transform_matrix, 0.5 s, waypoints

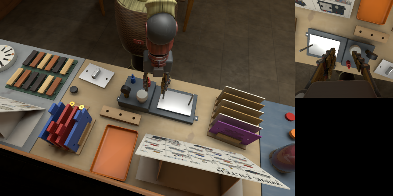R 592 175 193, 0 -1 -100, 25 -97 1, 52. Base. Camera 983 227 785, -49 -10 -87, -23 97 2
matrix: 0.968 0.252 -0.001 0.592 0.252 -0.968 -0.006 0.175 -0.003 0.005 -1.000 0.193; gripper: 0.052
base: 0.000 0.000 0.000

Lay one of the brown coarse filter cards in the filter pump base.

matrix: 0.801 0.599 0.002 0.609 0.599 -0.801 0.001 0.381 0.003 0.000 -1.000 0.192
